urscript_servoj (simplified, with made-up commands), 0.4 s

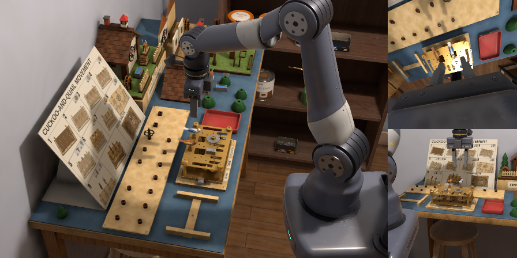R joints 37 28 87 0 65 -23, 409 -262 186, 0 0 -100, -24 -97 0, 40. Torso joints 532. Camera 461 956 1160, -3 -76 -65, -100 3 0
servoj([0.6439, 0.4965, 1.5209, -0.0014, 1.1281, -0.3994])
rq_move(162)
set_torso([0.532])

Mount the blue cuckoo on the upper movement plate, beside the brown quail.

halt
